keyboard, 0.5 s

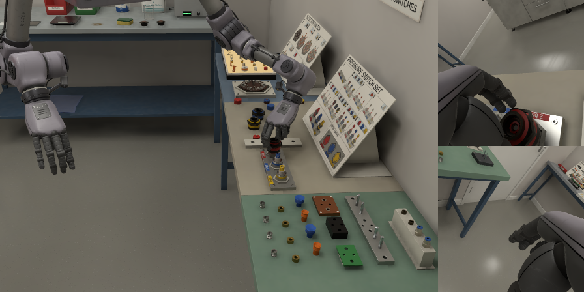R -382 567 961, 0 100 0, 56 0 -83, 96, tips 15 -12 123, 26 105 124, 5 106 125, -16 106 122, -40 102 103. L 193 716 1326, 1 100 1, 69 -1 73, 64, tips 15 -8 124, 24 -86 125, 5 -88 125, -12 -41 62, -27 -38 57. Base. Camera 781, 1 49 87, 100 -1 0

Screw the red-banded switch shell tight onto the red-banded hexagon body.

L> s1 q56 x1 middle 0 2 0 ring 0 0 1 little -1 0 2
